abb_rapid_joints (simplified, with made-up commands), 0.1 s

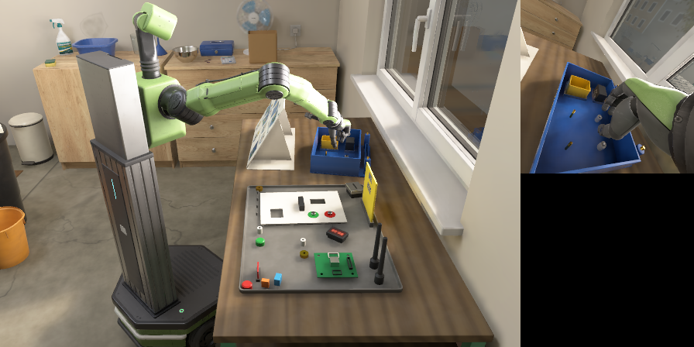R joints -38 121 89 11 116, 568 -443 111, 17 7 -98, 97 17 18, 28, tips 15 25 124, 24 69 125, 7 69 125, -10 40 66. Torso joints 558. Base. Camera -673 -1330 825, 59 64 -49, 72 -69 -2
MoveAbsJ [-37.6,121.2,89.5,10.9,116.2], v10, fine, tool0;
g_MoveTo 28.4;
Set_thumb [14.7,25.1,124.2];
Set_index [23.9,68.5,125.1];
Set_middle [6.5,68.6,125.3];
Set_ring [-10.1,40.4,66.0];
Set_torso [558.0];
Set_base [0.0,0.0,0.0];

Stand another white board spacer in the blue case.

MoveAbsJ [-37.5,121.0,89.5,11.0,116.1], v20, fine, tool0;
g_MoveTo 28.7;
Set_thumb [14.6,24.9,124.3];
Set_middle [6.5,68.6,125.2];
Set_ring [-10.2,40.3,65.2];
Set_base [0.0,0.0,-0.9];
